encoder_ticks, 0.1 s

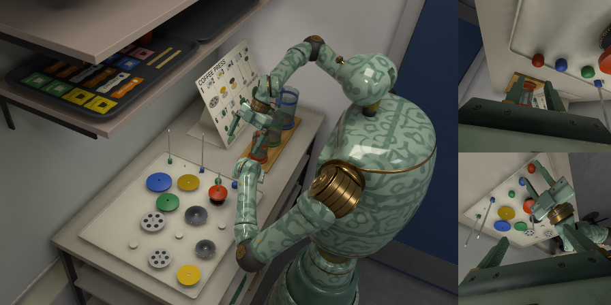R joints 104 32 -98 119 104 -65 36, 409 -3 257, 17 46 -87, -95 32 -1, 110. L joints 33 23 -56 114 67 -80 12, 377 -32 75, 18 -62 -76, 96 27 1, 40. Torso joints 393. Base. Camera 5 1010 1165, 30 -68 -66, -89 -46 6
3235,2415,937,3405,3234,1305,2459,110,2419,2315,1406,3347,2814,1135,2190,40,393,0,0,2048

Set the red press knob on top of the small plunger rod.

3235,2415,937,3405,3234,1305,2459,110,2415,2315,1405,3344,2809,1141,2184,40,393,0,0,2048
